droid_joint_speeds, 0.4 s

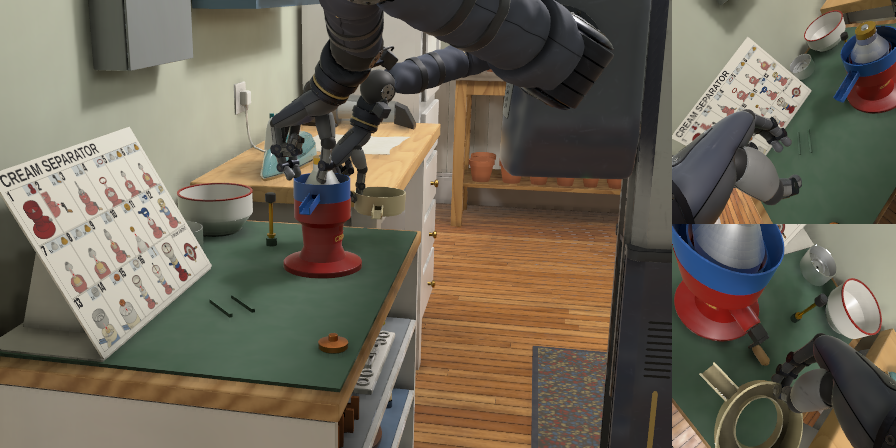R joints 59 80 -76 120 66 -58 26, 429 -331 107, -25 -9 -96, 91 31 -27, 0, tips 14 40 124, 23 52 125, 7 54 125, -10 41 57, -22 41 51. L joints 123 47 -122 137 61 -53 75, 431 108 248, 0 0 -100, -89 45 0, 39, tips 15 -19 124, 23 -74 125, 6 -74 125, -10 -41 66, -21 -40 59. Torso joints 711. Base. Camera 156 1319 517, 18 -95 -27, -98 -19 0

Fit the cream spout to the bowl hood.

[0.25, -0.18, 0.14, 0.09, 0.39, -0.31, -0.61, 1.00, 0.000, 0.000, 0.000, 0.000, 0.000, 0.000, 0.000, 0.000, 0.000, 0.001, 0.003, -0.003, 0.000, 0.000, 0.000, 0.00, 0.00, 0.00, 0.00, -0.01, 0.00, 0.01, 0.59, 0.000, 0.000, 0.000, 0.000, 0.000, 0.000, 0.000, 0.000, 0.000, 0.000, 0.000, 0.000, 0.000, 0.000, 0.000, 0.002, 0.000, 0.000, 0.000]
